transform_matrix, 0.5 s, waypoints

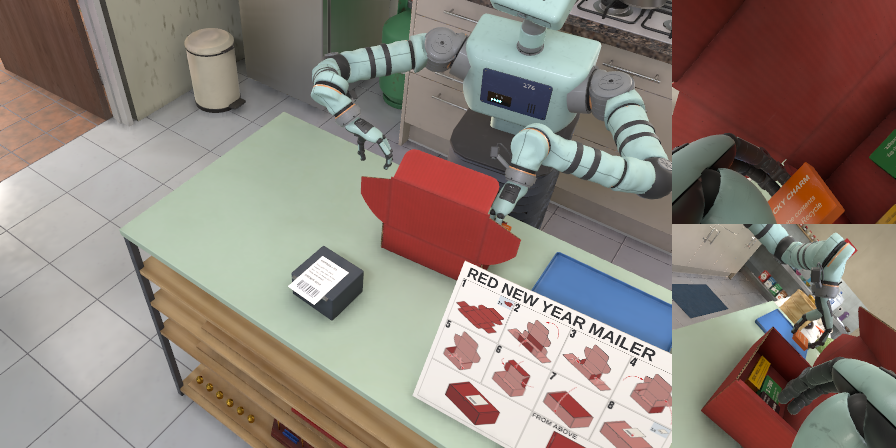R 549 -212 152, 3 20 -98, 12 97 20, 60, tips 12 3 104, 18 75 105, 4 76 105. L 596 117 124, 0 1 -100, -100 2 0, 40, tips 13 -13 104, 17 -65 105, 3 -66 105. Base. Camera 1605 275 1102, -61 -34 -71, -50 87 1
right matrix: -0.992 0.121 0.028 0.549 0.124 0.972 0.199 -0.212 -0.004 0.201 -0.980 0.152; gripper: 0.060; thumb: 0.012 0.003 0.104; index: 0.018 0.075 0.105; middle: 0.004 0.076 0.105
left matrix: -0.023 -1.000 0.001 0.596 -1.000 0.023 0.006 0.117 -0.006 -0.001 -1.000 0.124; gripper: 0.040; thumb: 0.013 -0.013 0.104; index: 0.017 -0.065 0.105; middle: 0.003 -0.066 0.105
base: 0.000 0.000 0.000

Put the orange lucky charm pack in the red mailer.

right matrix: -0.992 0.121 0.029 0.549 0.124 0.972 0.200 -0.212 -0.004 0.202 -0.979 0.152; thumb: 0.013 0.004 0.104
left matrix: -0.026 -1.000 0.004 0.612 -1.000 0.026 0.000 0.014 0.000 -0.004 -1.000 0.091; gripper: 0.025; thumb: 0.014 -0.029 0.101; index: 0.017 -0.053 0.103; middle: 0.003 -0.061 0.104
